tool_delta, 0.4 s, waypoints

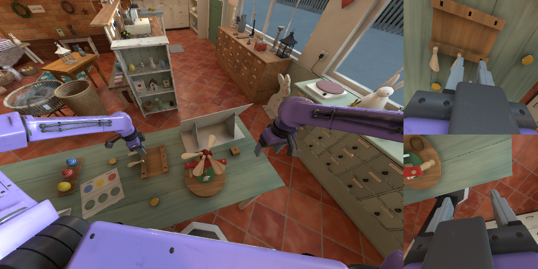R 259 461 284, 0 100 0, 98 0 19, 70. L -301 583 362, 6 100 1, 40 -1 -92, 27. Base. Camera 1529, 0 78 62, 100 0 0

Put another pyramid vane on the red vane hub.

R500500500500500500500 L456469586500501512500 B500500500
